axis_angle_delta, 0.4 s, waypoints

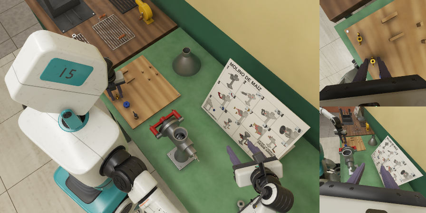R 341 -468 1156, 49 59 -64, 77 -64 0, 60. L 351 195 825, 0 -1 -100, 84 -55 0, 35. Base. Camera -42 -536 2096, 33 36 -88, 62 -78 -9

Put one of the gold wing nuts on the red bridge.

right position: 0.0 0.0 0.0
left position: 0.0 0.0 0.0; rotation: 0.25 -0.52 -0.81 0.8; gripper: 0.0
base: 0.0 0.0 0.0
